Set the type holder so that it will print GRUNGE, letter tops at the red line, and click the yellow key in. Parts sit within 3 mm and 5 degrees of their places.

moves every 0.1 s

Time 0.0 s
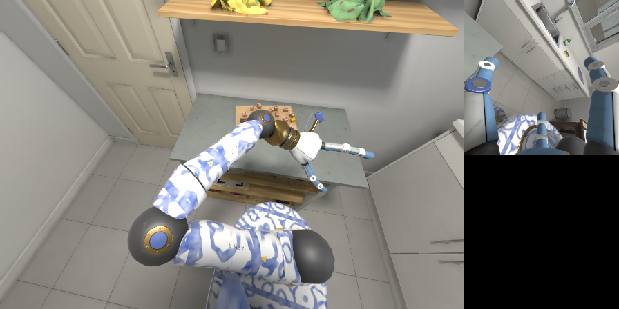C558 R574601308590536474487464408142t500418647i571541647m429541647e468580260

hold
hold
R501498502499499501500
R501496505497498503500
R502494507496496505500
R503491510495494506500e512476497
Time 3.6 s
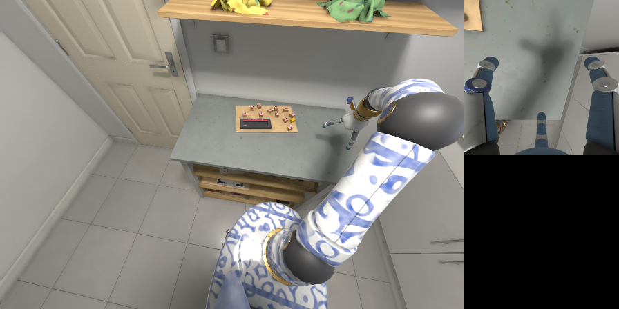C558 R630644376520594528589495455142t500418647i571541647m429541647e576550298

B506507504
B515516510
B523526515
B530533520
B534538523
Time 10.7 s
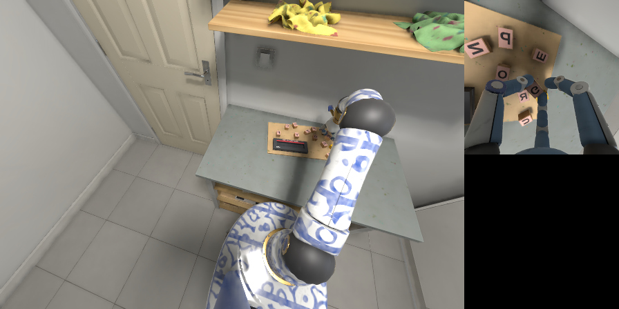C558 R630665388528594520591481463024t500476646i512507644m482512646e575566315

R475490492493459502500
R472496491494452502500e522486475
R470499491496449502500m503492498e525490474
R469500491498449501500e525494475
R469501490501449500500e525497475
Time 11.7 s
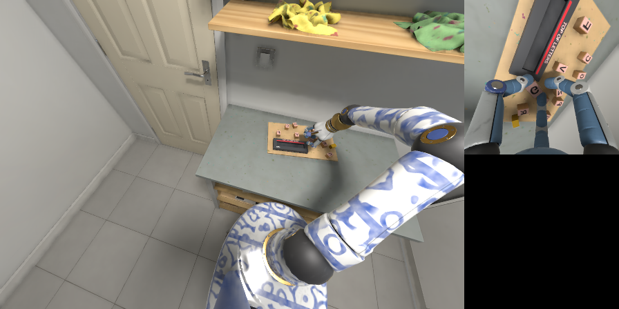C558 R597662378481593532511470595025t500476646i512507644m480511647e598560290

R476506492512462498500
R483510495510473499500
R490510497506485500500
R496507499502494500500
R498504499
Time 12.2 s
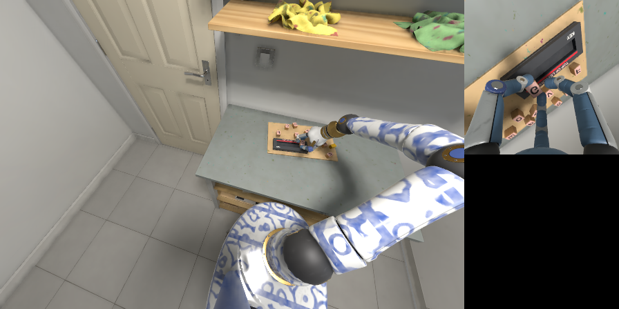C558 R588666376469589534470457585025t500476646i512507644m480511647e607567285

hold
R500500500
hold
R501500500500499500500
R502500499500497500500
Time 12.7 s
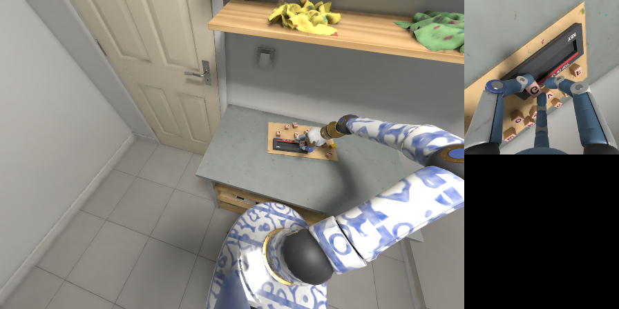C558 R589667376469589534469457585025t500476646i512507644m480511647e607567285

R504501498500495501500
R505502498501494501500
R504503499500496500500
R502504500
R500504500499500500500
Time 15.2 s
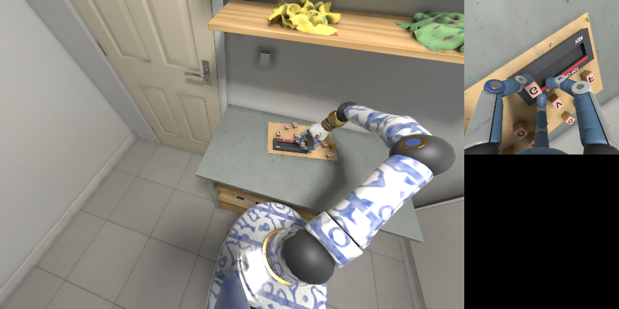C558 R591670377462592505465480591030t500474646i514509644m477513647e605578299

R505490500500498498500
R512488501501496495500t500499500i506504502m498501500
R526491503502492490500i507504502
R538496503501487485500i507503502e497501505
R546498505501484482500i505502501
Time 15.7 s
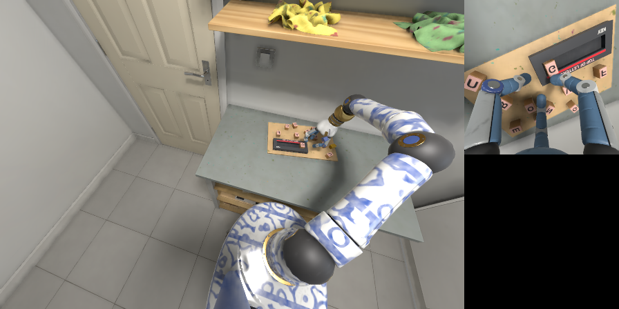C558 R605666378478598502448486584039t500472646i522513646m475514647e604576300

R549500505500483481500i503501501
R541503504499486484500
R529506503499490488500
R516507501500494493500
R506505501
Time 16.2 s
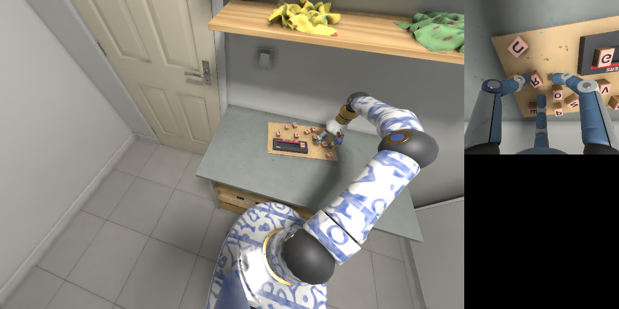C558 R622668379499600500431499573041t500472646i524514646m475514647e602580304

R502503500500500498500
R500501500500500499500
hold
hold
R500500499500501500500
R500501498501502500500
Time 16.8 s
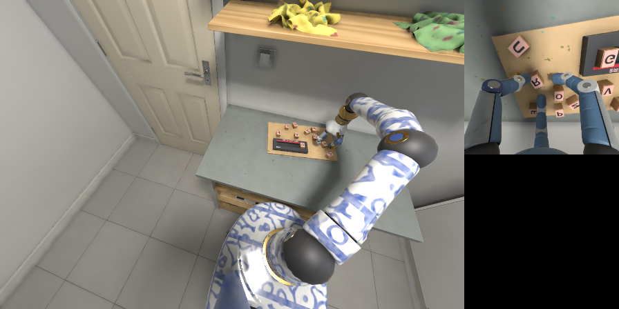C558 R622669379500600500432500573041t500472646i524514646m475514647e602580304

R500502498
R500503499
R500505500
R500507500
R500507500
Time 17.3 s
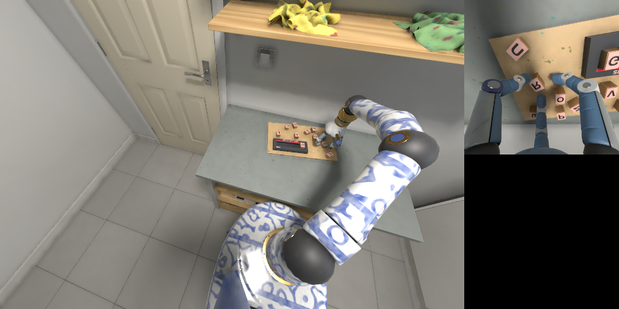C558 R622671379500600501432499574041t500472646i524514646m475514647e603580304

R500507500t500502500i498499500m503499500
R500505500t500505500i496498500m505498500
R500504500
Rt500505500i496498500m505497500
Rt500501500i499499500m502498499
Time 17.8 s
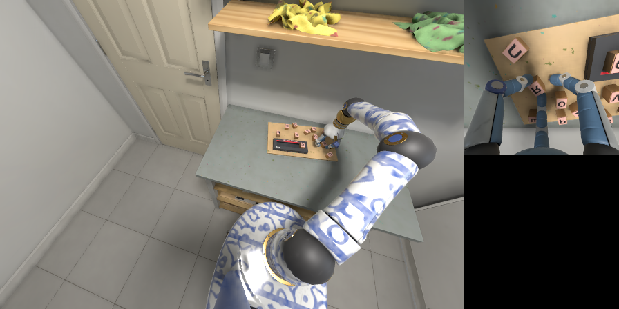C558 R622674379500600501432499574032t500476647i520512646m479513647e603581305

Rt500504498i496497498m506496497
Ri495497497m507495496
Rt500506498i494497498m507494497
hold
R499499500t500506498
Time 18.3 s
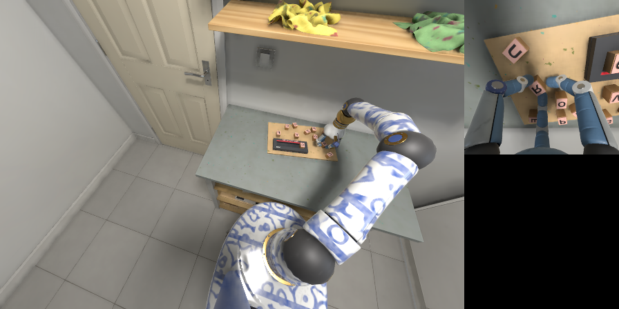C558 R622674379500600501432499574026t500477646i515508644m482513646e603581305

R496497499500501500500m505493498
R490494499502503500500
R476486498506508499500
R461479496509513499500
R447478494511517500500
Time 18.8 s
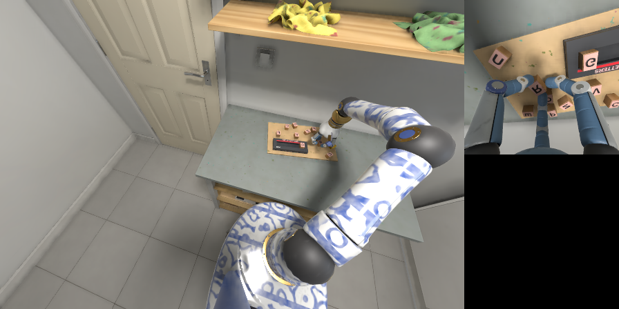C558 R612668378502600509441494581025t500477646i514508644m482513647e599570300

R441482494513519501500m504492497e472456481
R445489494513517502500e472465486
R454496495511514503500e472474493
R470500497507509503500
R485501499503504502500
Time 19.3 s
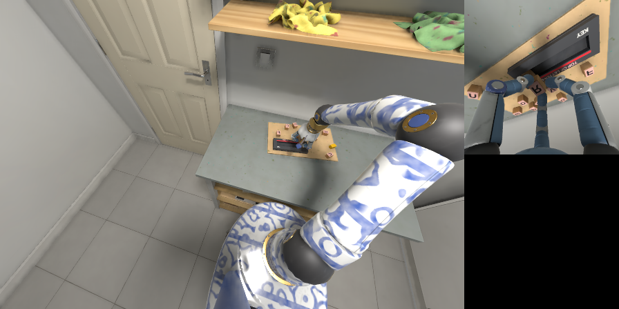C558 R586663376504596528466475591025t500477646i514508644m481512647e584552294

R495505500
R499510500
R500510500
R500506500500500500500
R500503500
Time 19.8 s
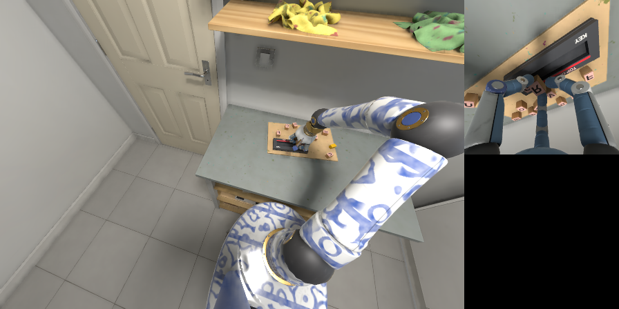C558 R584667376504596529467474591025t500477646i514508644m481512647e584553296

hold
hold
hold
R501500500
R502502500
R502504500499500500500m504492497
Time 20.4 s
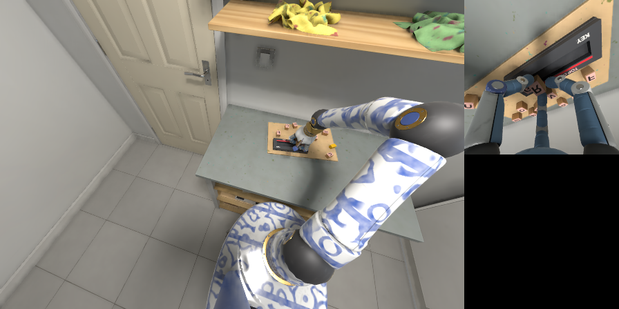C558 R585668376504596529467474591025t500477646i514508644m481512647e584554297

R502504500
R501503500499500500500
R500502500498500500500
R500502500495500500500
R501501501492500501500
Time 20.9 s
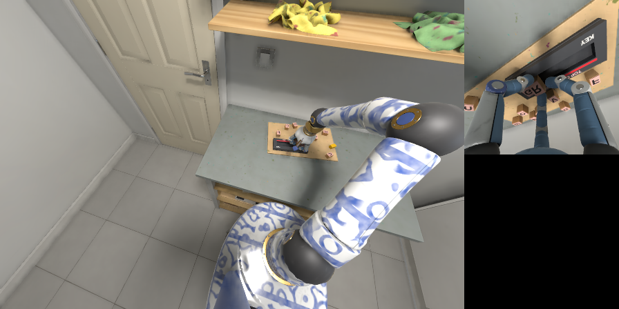C558 R585670376503597523467479592026t500477646i514508644m480512647e585556299

R501501502489500502500
R501501503487500502500
R501502504488500502500
R502502504489500501500
R502502502492500501500
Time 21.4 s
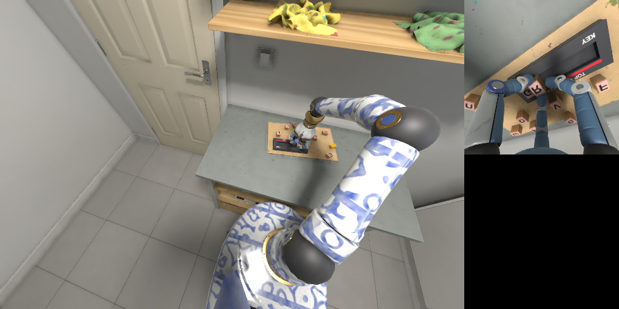C558 R586671377500600501468499595026t500477646i514508644m480512647e587564306

R500503502
R500503501499500500500
hold
hold
hold
Rt500503499m502496499
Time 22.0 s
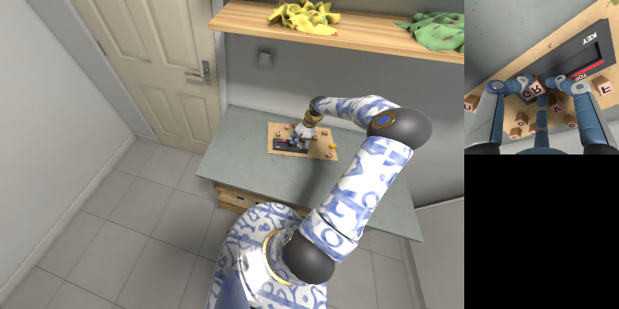C558 R586672378500600499468501595026t500477646i514508644m480512647e587566308

R500500500t500499500m501500500
Ri501501500m499500500
Rt500498500i502501500m499501500
Rt500498500i503502500m498501500
R500498500t500497500i503502501m497501500
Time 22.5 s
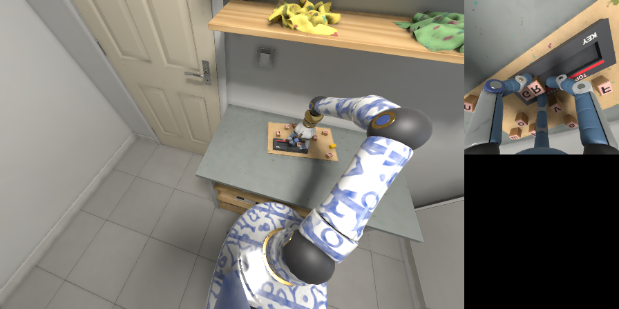C558 R586672378500600499468500595031t500474647i516509644m478513647e587566308

R500496500i503502501
R501494499i506503501
R505491498i506503502
R512489495i506503501
R525491490500499500500i504502501m499500500
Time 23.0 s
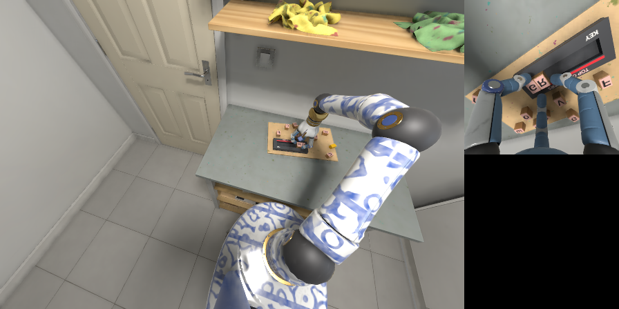C558 R590667376500600500467500595039t500472647i523513646m476514647e588564306

R536496485500497500500
R546499480500497500500
R552500478500497500500e524503479
R553500478500497500500e524505479
R550500479500497500500e520506482
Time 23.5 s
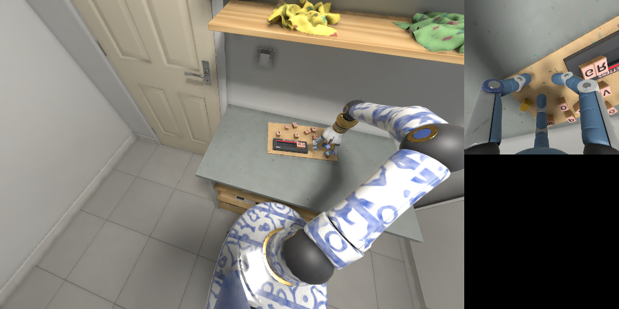C558 R616667365499600500462500593040t500472647i524514646m476514647e599565296

R539502483500498500500e515506486
R528503488500498499500
R515504493
R506504497
hold
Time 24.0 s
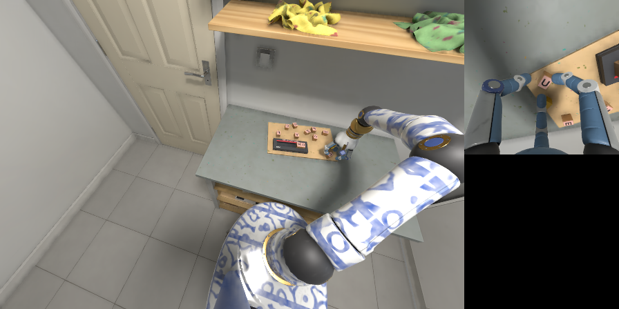C558 R627669360500600500460500592040t500472647i524514646m476514647e604568292

hold
hold
hold
R501502499
R503504498
R502506498
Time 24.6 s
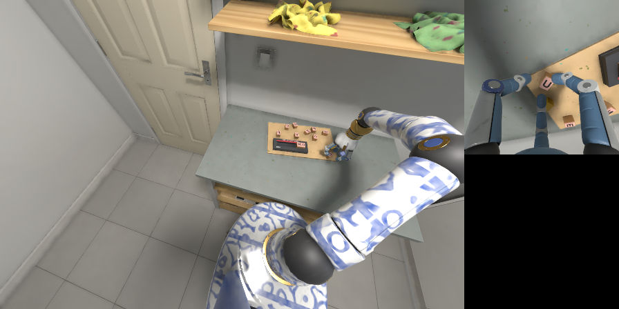C558 R628670360500600500460500592040t500472647i524514646m476514647e604568292

R501507499
R500508500
R500507500t500503500i498499500m503498499
R500505500t500505500i496498500m505497499
R500503500
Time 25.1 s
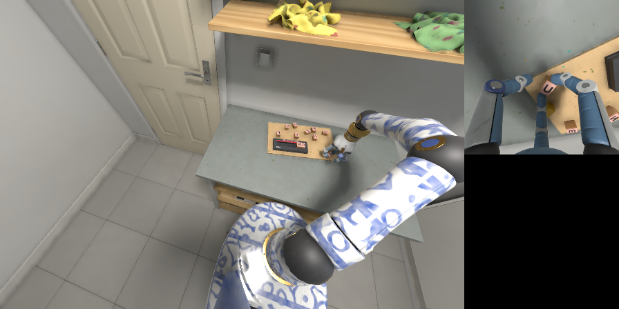C558 R628674360500600500460500592034t500475647i522513646m478512646e605570293

R500502500t500505500i496498500m504498500
Rt500501500i499499500m502499500
Rt500503499i494497498m506497498
Rt500503498i494497497m506497497
Rt500505498i492496497m508496497
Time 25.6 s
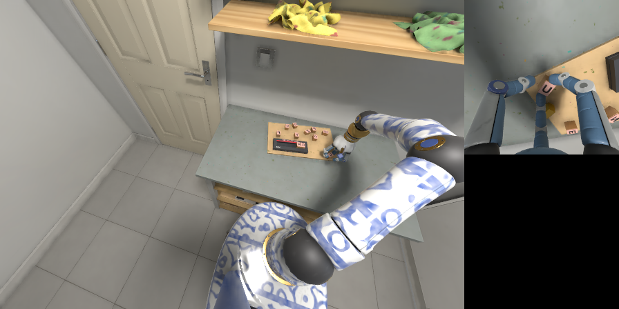C558 R628674360500600500460500592028t500480645i521510646m480510646e605570293

hold
hold
hold
R498497501501504500500
R493492502502509500500
R483484505503521500500
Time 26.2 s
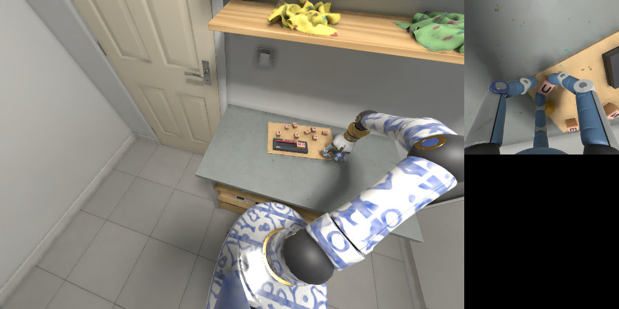C558 R626673360500600501466499594025t500483644i521509646m480508646e604568292

R472478509505535501500
R464479512506545502500
R460483513507550503500
R459490514508552505500e470479505
R459496514508553507500e471484506
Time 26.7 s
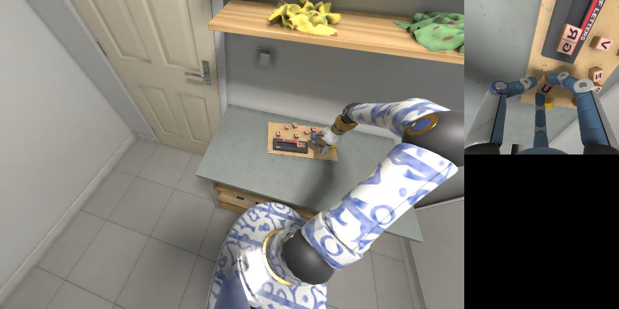C558 R607663367502599513547488588025t500483644i521509646m480508646e589555294

R459500514508553508500e468486509
R458500514508553509500e466487509
R460499513508551510500
R463500512508547510500
R471500510507537509500
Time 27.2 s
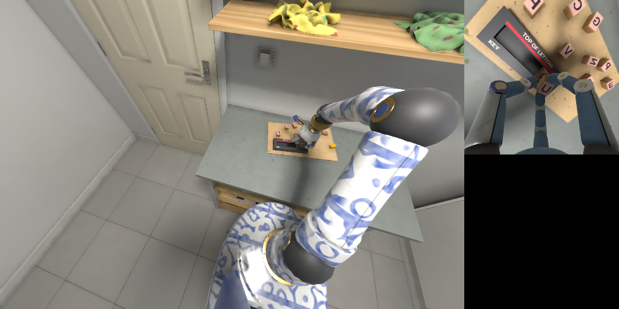C558 R585663375504597525599494509025t500483644i521509646m480508646e570548299

R480501506505525507500
R490505503502513504500
R497509501
R500509500
R501507500
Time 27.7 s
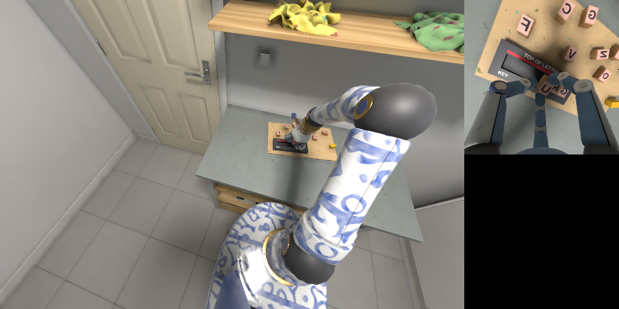C558 R579666377504596528599501485025t500483644i521509646m480508646e566549302

R500504500
hold
hold
hold
R501501500500500499500
R501503500500501498500
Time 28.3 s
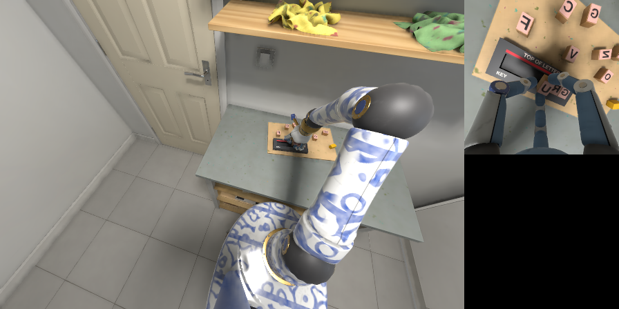C558 R580668377504596528599500486025t500483644i521509646m480508646e566549303

R500505500
R501505500
R501504500499500500500
R501502500498500500500
R500501500495500501500
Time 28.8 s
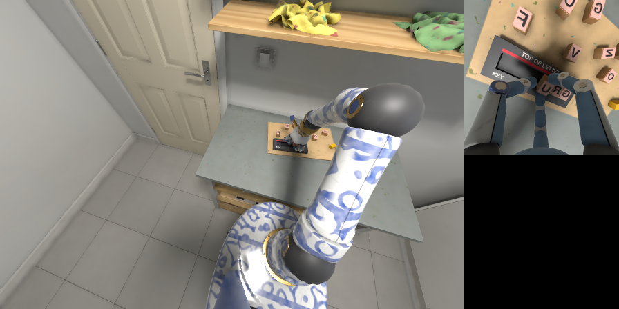C558 R580670377505596527599499485025t500483644i521509646m480508646e565551304

R500501500492500501500
R500501502489500501500
R501501503487500502500
R502502503487500502500
R502503503489500502500
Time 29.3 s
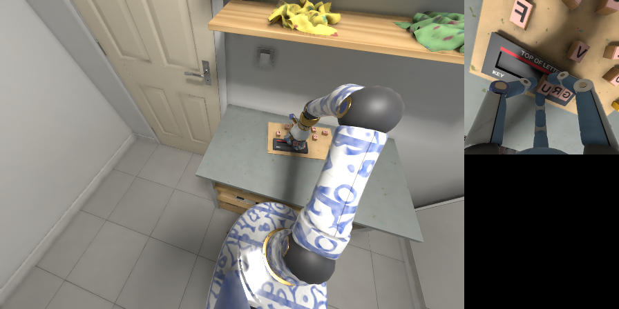C558 R580671377503600507599498485025t500483644i521508646m480508646e565557311

R501503503493500501500
R501503502496500501500
hold
R500501500
hold
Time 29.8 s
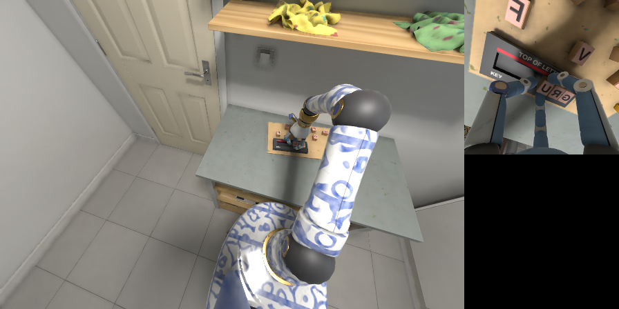C558 R581672378501600499599499485025t500483644i521508646m480508646e566561314

hold
hold
Rt500499500i493500498m506500498
R500501500t500495501i497502499m502502499
Rt500490502i502505500m497505500
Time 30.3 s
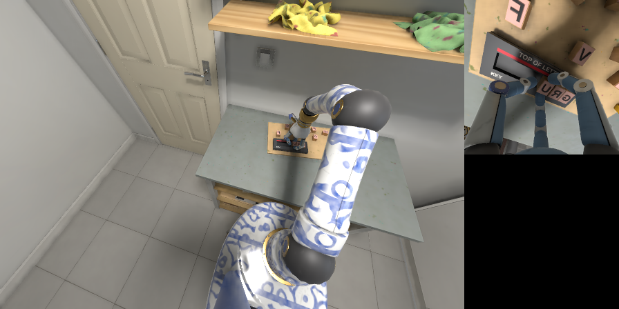C558 R581672378501600499599499485026t500482645i521508646m480508646e566561314

Rt500490502i504506501m496506501
R501499500i504506501m496506501
R501498500m497503501
R500496500i501501500
R500493500500499500500
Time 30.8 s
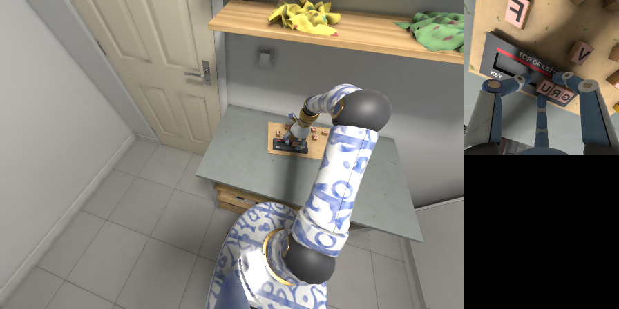C558 R581672378501600499599499485041t500472647i525515647m476515647e566560314

R502489502500495499500
R505487504500488499500
R510491509500476499500
R516496513500464499500e519510502
R520500516499456499500
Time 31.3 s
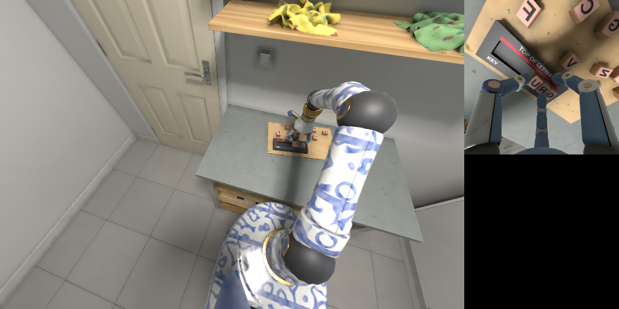C558 R585667382503600500598497521041t500472647i525515646m475515647e570561313

R521500518499452499500
R521500518500450498500
R522500518500450498500
R522500518499450498500
R522500519498450497500
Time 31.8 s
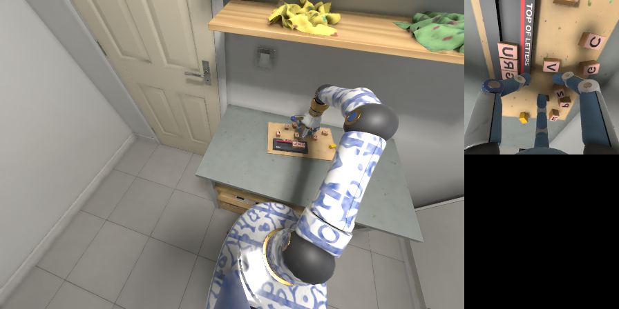C558 R597667392505600502542496591041t500472647i525515646m475515647e581572317

R521500519498450497500
R520501517498453497500
R517503514499461498500
R512504510499471498500
R506504506499484498500
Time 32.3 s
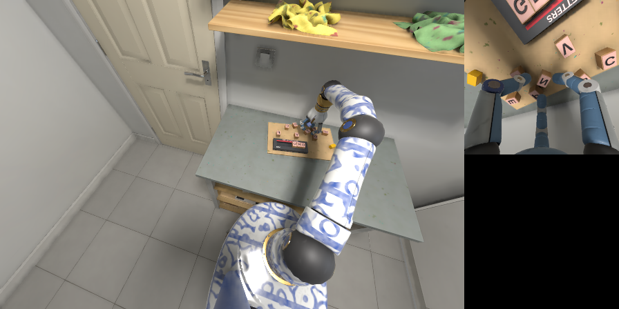C558 R607668400507600503465500594041t500472647i525515646m475515647e585585321

R502504503500494499500
hold
hold
R500500500500500500500
hold
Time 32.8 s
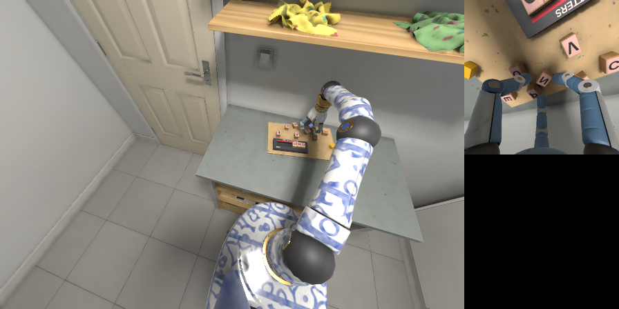C558 R608669401508600503460500592041t500472647i525515646m475515647e585586321

hold
R500501497
R501504495
R501506497
R500507499
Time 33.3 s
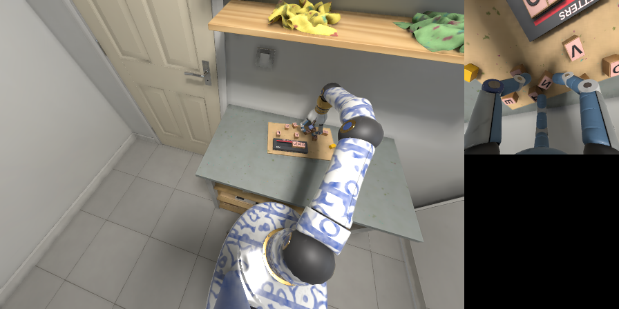C558 R608671400508600503460500592041t500472647i525515646m475515647e586586321

R499508500
R500507500t500503500i498499500m503498500
R500505500t500505500i496498500m505497500
R500503500t500505500
R500502500t500505500i496498500m505497500
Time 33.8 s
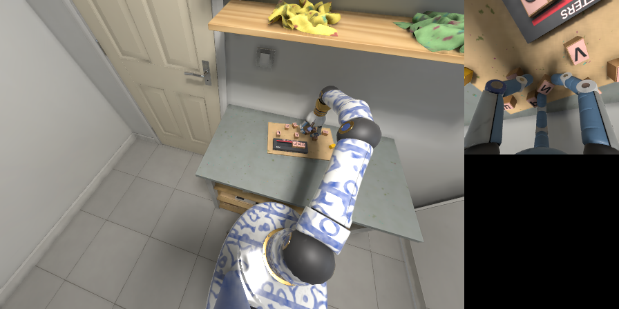C558 R608674400508600503460500592034t500476647i522513646m479513647e586587321

Rt500501500i500499500m501499499
Rt500503498i496497498m505497497
Rt500504498i493496497m507496496
Rm508496497
Rt500503499
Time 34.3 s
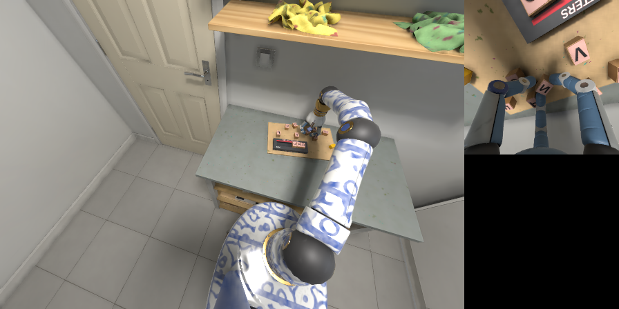C558 R608674400508600503460500592027t500481645i522510646m480509645e586587321

Ri493498498
hold
R499499499
R498497498501503500500
R496493497502508500500
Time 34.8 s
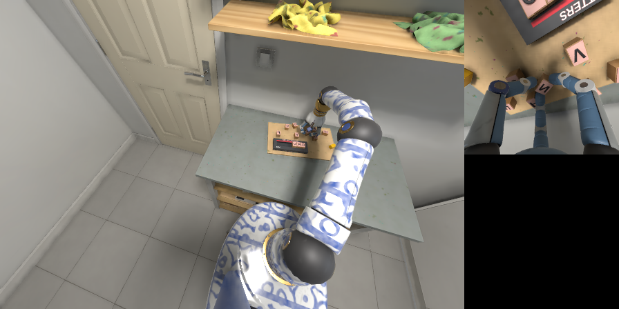C558 R608674399508600504462500592026t500483644i522510646m481508646e586586321

R489485493503520501500e499478490
R482479488505532503500
R477478483507542504500
R474482481507549505500
R472489481507551507500
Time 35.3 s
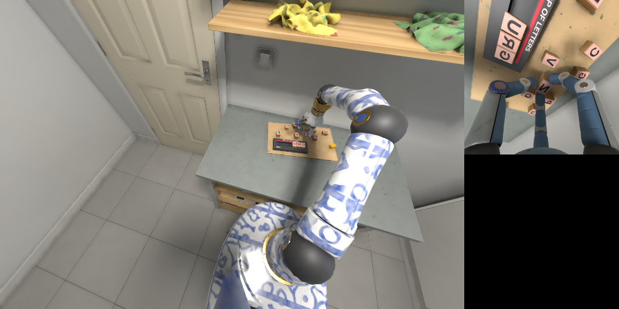C558 R598665393507599510525489596026t500483644i522510646m481508646e582568313

R472496481507552508500
R472499480506552508500
R472500480506552509500
R473499481506551510500
R474499482506548510500
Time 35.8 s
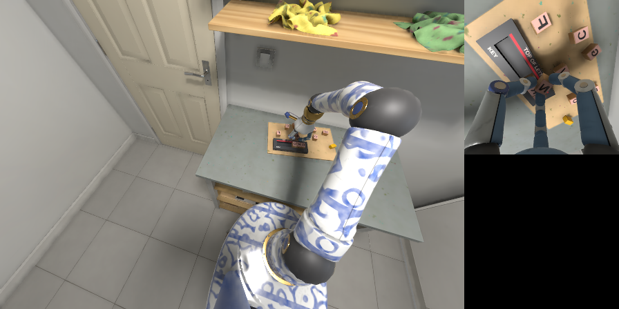C558 R582664382504598517595491531025t500483644i522510646m481508646e568553306

R479500485504539508500
R484501489503529506500
R491506494502516504500
R497509498500506502500
R500510500
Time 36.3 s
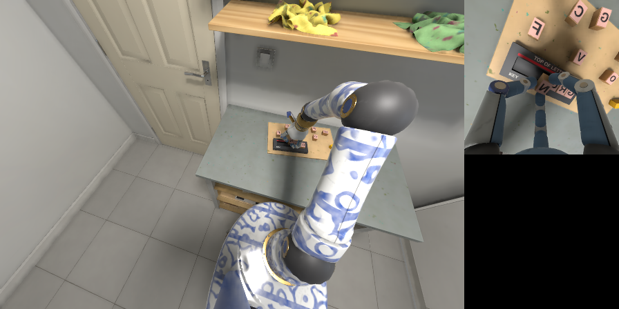C558 R575666377503598521599500485025t500483644i522510646m481508646e561550305

R500507500500500500500
hold
hold
R500500500
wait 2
R501502500501499499500
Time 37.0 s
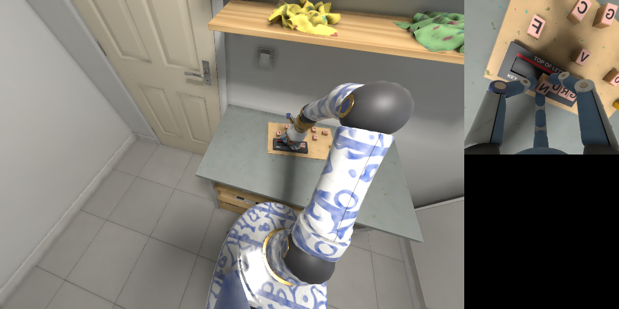C558 R575668377503598521599500485025t500483644i522510646m481508646e562551305

R502504500502497499500
R502505500
R502505500
R501504500499500500500
R500502499498500500500
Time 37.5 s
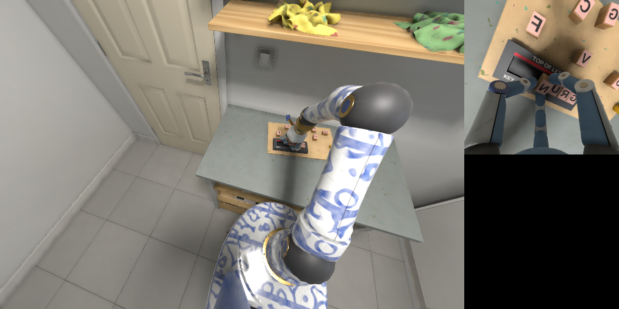C558 R576670377503598522599499488025t500483644i522510646m481508646e562552306

R500501500495500501500e504505504
R501501501491500501500
R502501501489500501500
R501501502487500502500
R502502503488500502500
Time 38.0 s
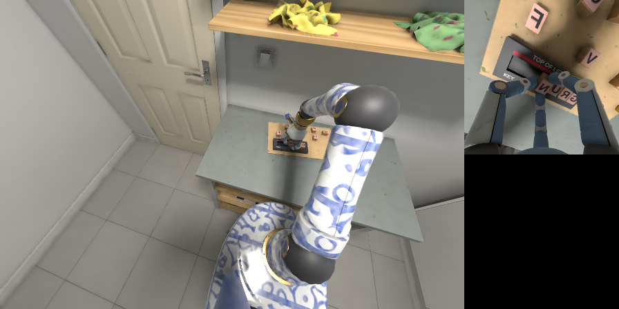C558 R576671377501600505599499488025t500483644i522509646m481508645e564557312

R502503503489500502500
R501503502493500501500
R501503502496500500500
hold
R500501500
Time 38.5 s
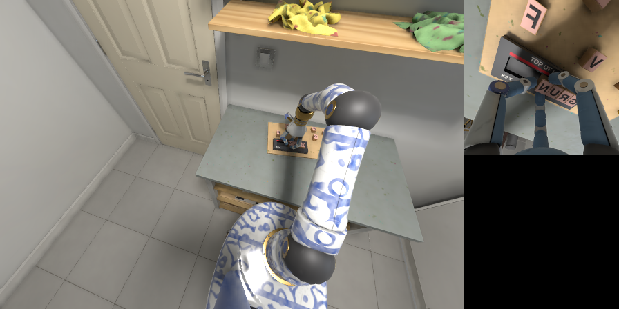C558 R577672378500600493599499488025t500483644i522509646m481508645e564563317

hold
hold
R500500500m506500498
Rt500497501i496501499m503502499
Rt500492502i500504500m498505500
R500499500t500490502i503505501m495506501
